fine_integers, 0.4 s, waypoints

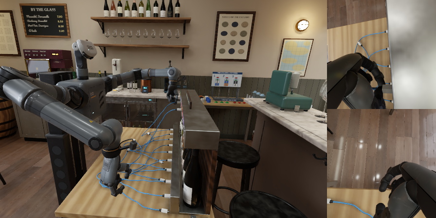R 422 -459 181, 34 50 -80, -41 -69 -60, 11, tips 17 27 107, 26 66 109, 6 43 75, -13 41 67. L 607 215 330, 33 -60 -73, 46 -57 68, 0, tips 14 -39 106, 25 -55 110, 6 -45 63, -14 -43 56. Base. Camera 600 -997 636, -7 96 -28, 100 8 2
42190,-45923,18079,-24228,6814,-2738,1134,1725,2662,10738,2565,6552,10889,560,4339,7497,-1313,4055,6664,60727,21470,33027,22771,7385,1745,0,1392,-3940,10602,2466,-5538,11020,560,-4509,6303,-1359,-4319,5635,0,0,0

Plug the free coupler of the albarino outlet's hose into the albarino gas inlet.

42195,-45915,18093,-24226,6809,-2739,1151,1718,2669,10736,2539,6559,10844,560,4318,7465,-1346,4050,6593,61706,21193,33017,22755,7263,1806,35,1970,-4975,10064,2360,-3897,9967,560,-4512,6296,-1351,-4328,5637,-3,0,4
